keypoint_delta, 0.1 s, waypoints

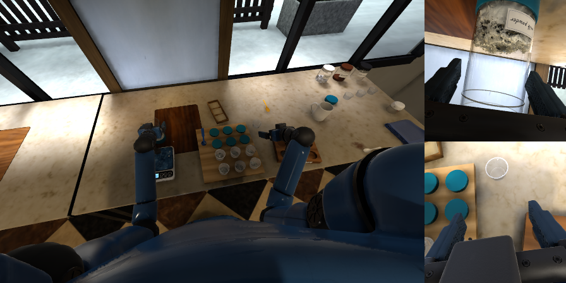R 293 634 463, -18 75 64, 96 0 26, 94. L -308 647 513, -15 50 85, -98 0 -18, 94. Base. Head -10 57. Camera 753, 0 84 54, 100 0 0

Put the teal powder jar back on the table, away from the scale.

R500499500 L500500500538500506463500493 B500500500 E500496
